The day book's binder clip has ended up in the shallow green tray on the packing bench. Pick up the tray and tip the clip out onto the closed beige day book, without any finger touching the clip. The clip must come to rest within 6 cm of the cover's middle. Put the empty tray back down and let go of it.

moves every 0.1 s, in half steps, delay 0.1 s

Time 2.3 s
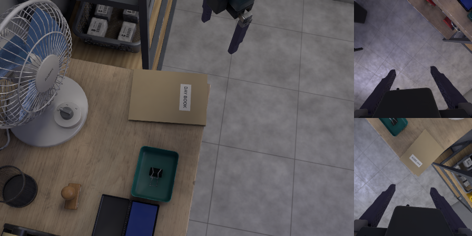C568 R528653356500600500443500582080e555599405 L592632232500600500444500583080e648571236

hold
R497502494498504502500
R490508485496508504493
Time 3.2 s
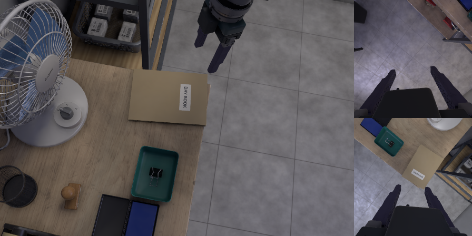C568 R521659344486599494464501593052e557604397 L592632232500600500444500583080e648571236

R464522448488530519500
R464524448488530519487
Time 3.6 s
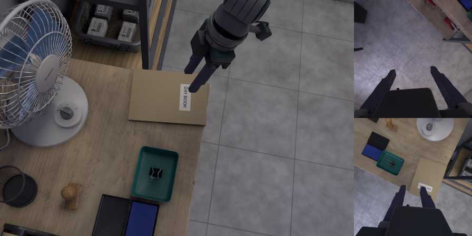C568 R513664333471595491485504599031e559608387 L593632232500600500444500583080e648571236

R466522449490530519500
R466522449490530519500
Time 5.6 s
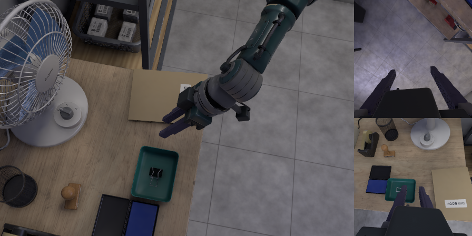C568 R501684315448585495519517597027e562620364 L592644232500600500444500583080e648581236

R502546500e502544500 L500544500e500544500
R502544500e500544502 L500544500e500544500
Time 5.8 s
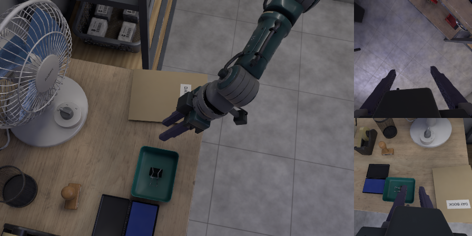C568 R501688315448585495519517597027e562624364 L592649232500600500444500583080e648586236

R500542500e500544502 L500544500e500544500
R498540500e500544502 L500542500e500544500
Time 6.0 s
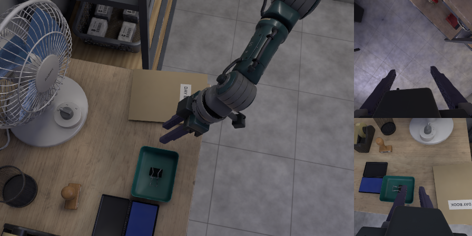C568 R501693315448585495519517597027e562629364 L592653232500600500444500583080e648591236

R500544500e500544500 L500542500e500544500
R500542500e500544502 L500542502e500542500
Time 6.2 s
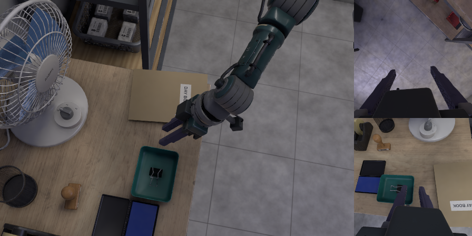C568 R501698315448585495519517597027e562634364 L592658232500600500444500583080e648596236

R500534500e500544504 L500534500e502540500
R500522500e500536504 L500522500e502530500
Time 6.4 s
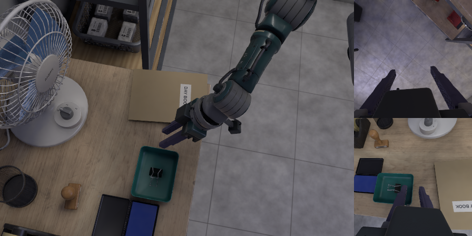C568 R501702315448585495519517597027e562639364 L592663232500600500444500583080e648600236

hold
hold
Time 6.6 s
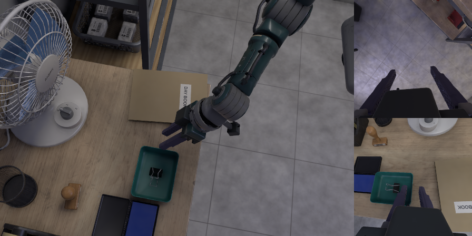C568 R501705315448585495519517597027e562643364 L593665232500600500444500583080e648604236

hold
hold
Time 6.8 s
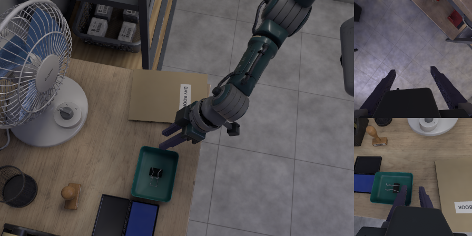C568 R501705315448585495519517597027e562643364 L592665232500600500444500583080e648604236

hold
R498510498
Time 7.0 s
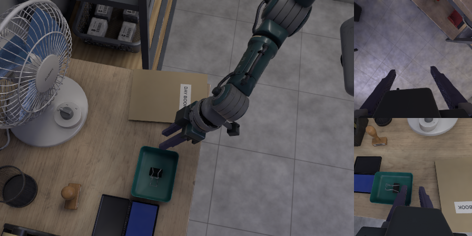C568 R501705315448585495519517597027e562643364 L592665232500600500444500583080e648604236

R498522496
R493534495
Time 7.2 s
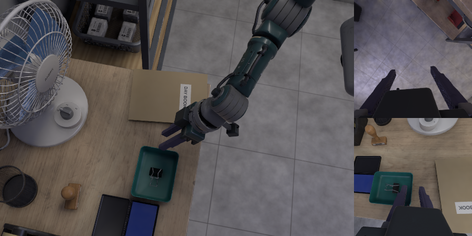C568 R501707315448585495519517597027e562643364 L592665232500600500444500583080e648604236

R491542493498498500500
R491542491
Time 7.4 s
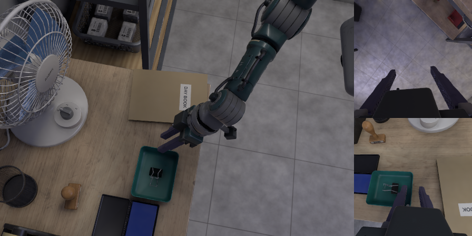C568 R500711315448585495519517597027e561642362 L592665232500600500444500583080e648604236

R491540493
R493532495
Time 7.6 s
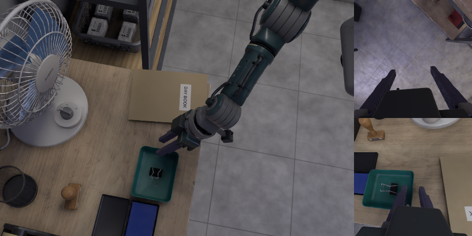C568 R499715314448585494518518597027e560641359 L592665232500600500444500583080e648604236

R498524496
hold
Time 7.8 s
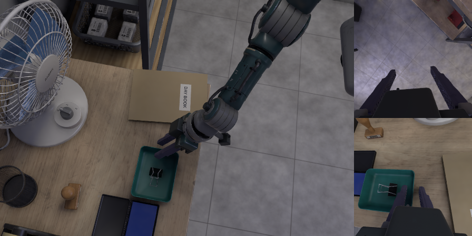C568 R498718313448585494518518597027e558639356 L592665232500600500444500583080e648604236

hold
hold
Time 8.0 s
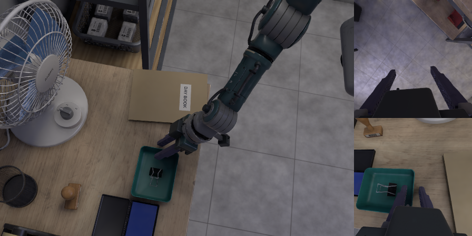C568 R498719313448585494518518597027e558639354 L592665232500600500444500583080e648604236

R500502502500500500473
hold
hold
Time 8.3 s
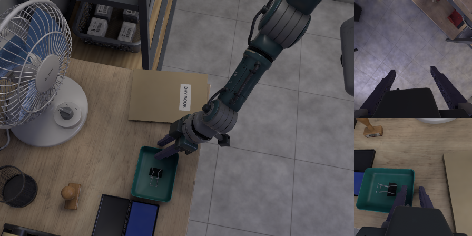C568 R498719313448585494518518597027e558639355 L592665232500600500444500583080e648604236

R500500500
hold
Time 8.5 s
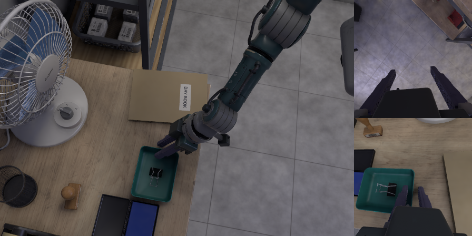C568 R498719313448585494518518597018e558639355 L592665232500600500444500583080e648604236

hold
hold
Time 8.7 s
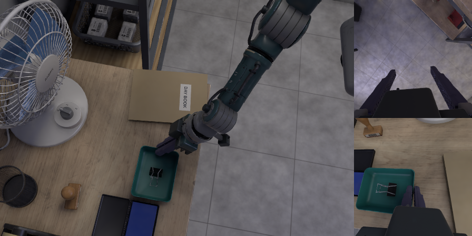C568 R498719313448585494518518597003e558639355 L592665232500600500444500583080e648604236

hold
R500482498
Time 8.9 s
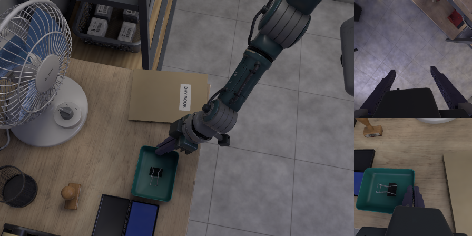C568 R498719313448585494518518597002e558639355 L592665232500600500444500583080e648604236

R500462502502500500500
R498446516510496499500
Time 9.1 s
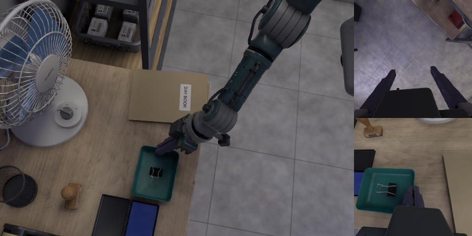C568 R498718313448585494518518597002e558639355 L592665232500600500444500583080e648604236

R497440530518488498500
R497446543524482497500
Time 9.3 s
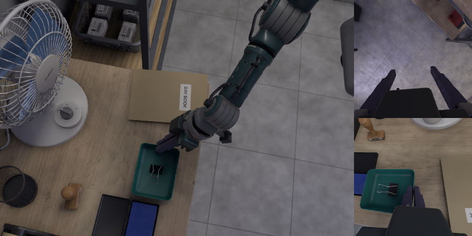C568 R498712314449586496517515597005e559641359 L592665232500600500444500583080e648604236

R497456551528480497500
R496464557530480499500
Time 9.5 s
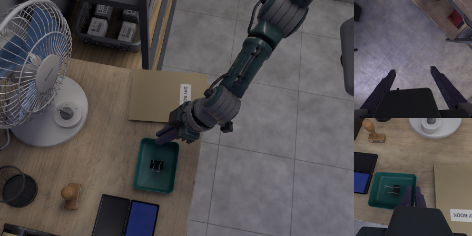C568 R498706319450586499510507599005e559642364 L592665232500600500444500583080e648604236

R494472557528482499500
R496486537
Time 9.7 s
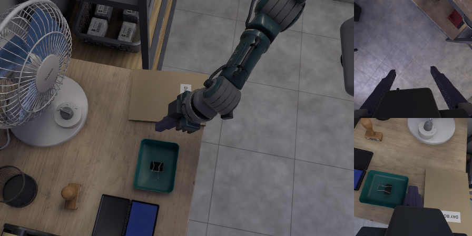C568 R498702325450586505503496600000e558642368 L592665232500600500444500583080e648604236

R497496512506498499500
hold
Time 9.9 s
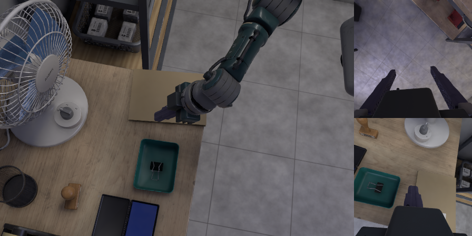C568 R497700329450586508498489599000e557642370 L592665232500600500444500583080e648604236

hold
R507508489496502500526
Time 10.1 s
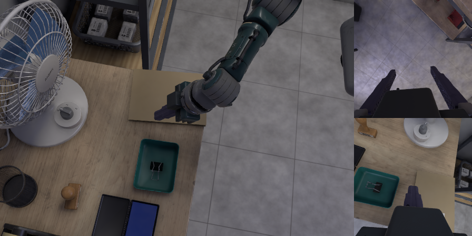C568 R497700329450586509498488599000e557642370 L592665232500600500444500583080e648604236

R512516477492504501500
R515520470486508502500
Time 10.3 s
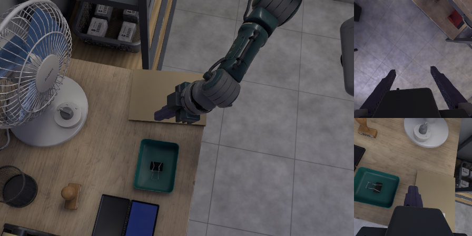C568 R498701328450586509499489599000e557642370 L592665232500600500444500583080e648604236

R515520470478512502500
R511520475472514501500
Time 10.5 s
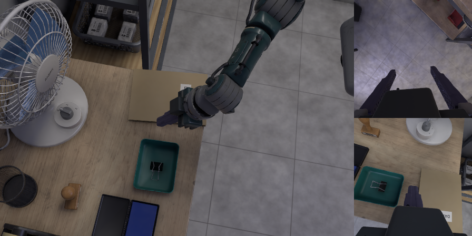C568 R499703325450586506502494600001e559642368 L592665232500600500444500583080e648604236

R506520479470516501500
R498530482476514503500
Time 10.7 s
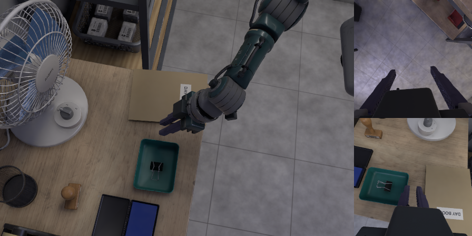C568 R500705323450586500507504600019e561643368 L592665232500600500444500583080e648604236

R493542487484508502500
R489544489490504501500
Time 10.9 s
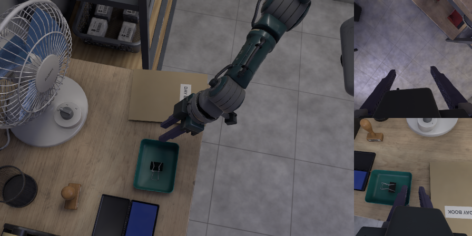C568 R500708321449586495513513598026e562644368 L592665232500600500444500583080e648604236

R491542493
R493536495
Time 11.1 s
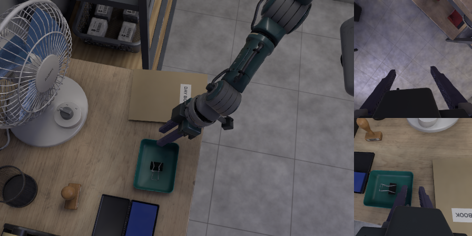C568 R499713319448585493514517597026e562643366 L592665232500600500444500583080e648604236

R495528494
R498516498
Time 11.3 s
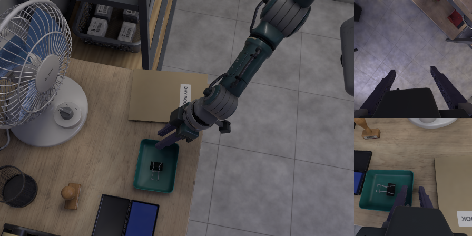C568 R499717319448585492514517597026e561642363 L592665232500600500444500583080e648604236

hold
hold
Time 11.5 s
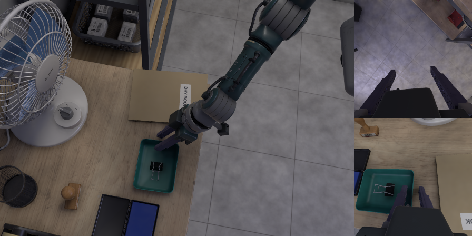C568 R498719319448585492514518597026e560642361 L592665232500600500444500583080e648604236

R500500500500500500474
hold
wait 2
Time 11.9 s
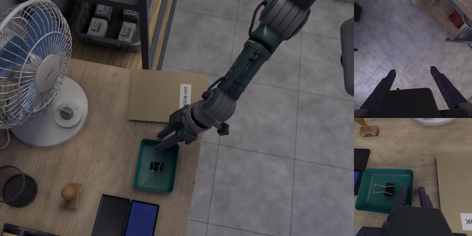C568 R498719319448585492514518597026e560642361 L592665232500600500444500583080e648604236

hold
hold
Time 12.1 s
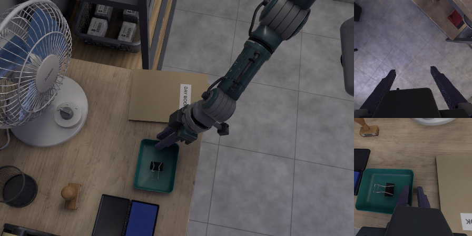C568 R498719319448585492514518597014e560642361 L592665232500600500444500583080e648604236

hold
hold
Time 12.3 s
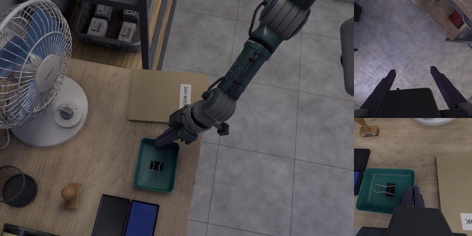C568 R498719319448585492514518597002e560642361 L592665232500600500444500583080e648604236

hold
hold
R500478500
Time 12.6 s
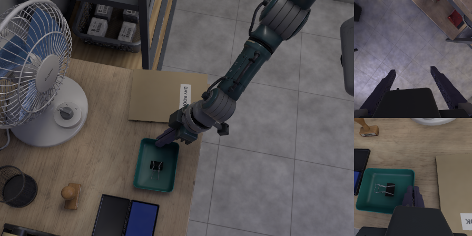C568 R498719319448585492514518597002e560642361 L592665232500600500444500583080e648604236

R500456502502498500500
R498442518512492499500
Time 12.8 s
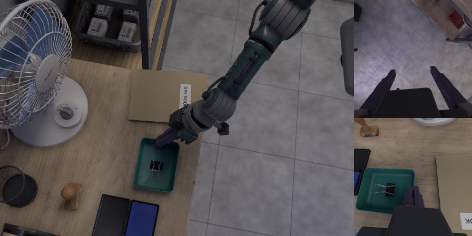C568 R498718319448585492514518597002e560642362 L592665232500600500444500583080e648604236

R496438535522486498500
R497444547528482497500
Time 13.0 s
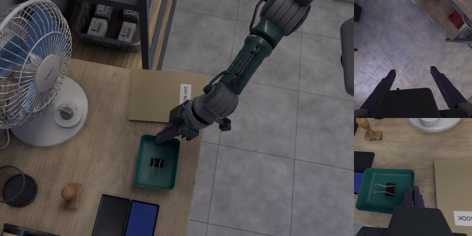C568 R498712320449586494512514598002e561643366 L592665232500600500444500583080e648604236

R496454555532482497500
R495462563534480498500e480494538
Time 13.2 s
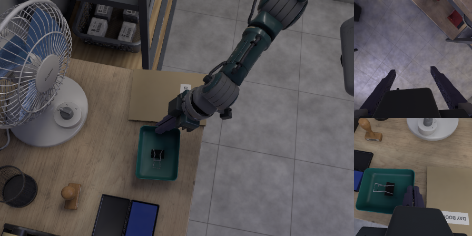C568 R498705325450587499505504600002e560643370 L592665232500600500444500583080e648604236

R491466569534480500500
R492470575534480502500
